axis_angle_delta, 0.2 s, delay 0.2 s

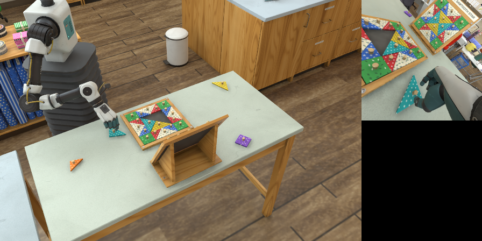R 373 -389 51, 0 0 -100, 87 -50 0, 19, tips 15 23 124, 15 71 125, 7 43 74, -10 40 66, -21 39 59. Base. Camera 908 -1519 1182, -12 73 -68, 99 14 -2

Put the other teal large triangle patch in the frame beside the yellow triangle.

position: 0.0 0.0 -2.5; rotation: -0.16 -0.97 0.17 0.1; gripper: 0.9; thumb: 0.0 0.6 0.0; index: 0.0 -0.8 0.0; middle: 0.0 0.0 0.0; ring: 0.0 0.0 -0.1; little: 0.0 0.0 0.0
base: 0.0 0.0 0.0
